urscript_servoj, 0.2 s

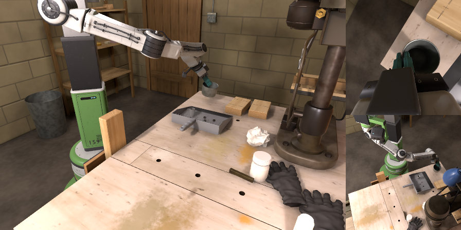R joints -74 68 -87 55 -136 52 -125, 157 702 98, -5 59 -80, 99 -4 -9, 9. Torso joints 593. Camera 1353 186 546, -86 21 -46, 24 97 0
servoj([-1.2877, 1.1845, -1.5149, 0.9595, -2.3674, 0.9016, -2.1851])
rq_move(231)
set_torso([0.593])

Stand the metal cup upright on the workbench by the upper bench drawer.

servoj([-1.3407, 1.1855, -1.5687, 0.9249, -2.4496, 0.8760, -2.1963])
rq_move(255)
